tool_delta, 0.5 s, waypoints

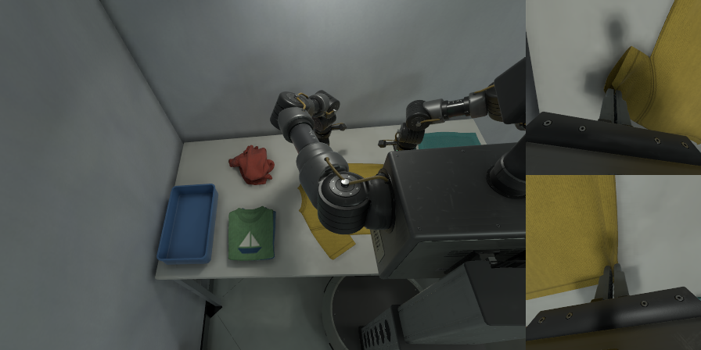R 419 1053 702, 0 100 4, 1 -4 100, 5. L 116 1037 792, -1 100 1, -2 1 -100, 2. Base. Camera 1074, -12 83 55, 99 14 0

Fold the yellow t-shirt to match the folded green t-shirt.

R499486482485500500501 L500537453510500500498 B500500500
